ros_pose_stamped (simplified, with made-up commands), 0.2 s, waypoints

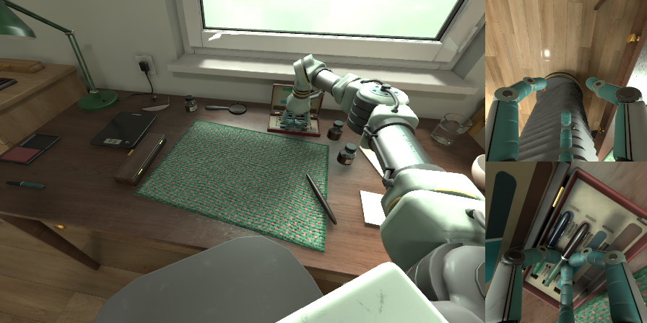R 657 -491 759, 18 -12 -98, -82 52 -22, 10, tips 0 -17 133, 10 7 131, -7 5 131. L 326 404 901, 0 0 -100, 100 0 0, 71, tips 0 44 147, 37 -22 147, -37 -22 147. Base. Head -23 46. Camera 99 -31 1251, 64 -27 -72, -39 -92 0
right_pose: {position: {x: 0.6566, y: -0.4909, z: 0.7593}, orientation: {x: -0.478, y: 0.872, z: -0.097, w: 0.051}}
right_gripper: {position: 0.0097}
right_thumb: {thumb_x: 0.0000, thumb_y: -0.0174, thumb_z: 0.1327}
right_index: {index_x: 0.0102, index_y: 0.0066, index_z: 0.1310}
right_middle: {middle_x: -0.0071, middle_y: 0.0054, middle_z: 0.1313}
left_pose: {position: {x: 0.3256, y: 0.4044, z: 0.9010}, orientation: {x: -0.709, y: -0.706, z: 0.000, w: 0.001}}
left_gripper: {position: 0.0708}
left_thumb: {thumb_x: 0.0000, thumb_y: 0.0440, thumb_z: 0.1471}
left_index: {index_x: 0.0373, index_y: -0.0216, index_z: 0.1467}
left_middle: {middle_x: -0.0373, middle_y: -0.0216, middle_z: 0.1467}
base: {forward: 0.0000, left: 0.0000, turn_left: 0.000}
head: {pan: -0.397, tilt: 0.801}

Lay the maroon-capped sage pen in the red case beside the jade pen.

right_pose: {position: {x: 0.6566, y: -0.4909, z: 0.7595}, orientation: {x: -0.478, y: 0.872, z: -0.097, w: 0.051}}
right_gripper: {position: 0.0066}
right_thumb: {thumb_x: 0.0000, thumb_y: -0.0145, thumb_z: 0.1309}
right_index: {index_x: 0.0107, index_y: 0.0060, index_z: 0.1305}
right_middle: {middle_x: -0.0081, middle_y: 0.0044, middle_z: 0.1303}
left_pose: {position: {x: 0.3257, y: 0.4044, z: 0.9010}, orientation: {x: -0.709, y: -0.706, z: 0.000, w: 0.001}}
left_gripper: {position: 0.0716}
left_thumb: {thumb_x: 0.0000, thumb_y: 0.0439, thumb_z: 0.1465}
left_index: {index_x: 0.0381, index_y: -0.0222, index_z: 0.1468}
left_middle: {middle_x: -0.0381, middle_y: -0.0222, middle_z: 0.1468}
base: {forward: 0.0001, left: 0.0001, turn_left: 0.000}
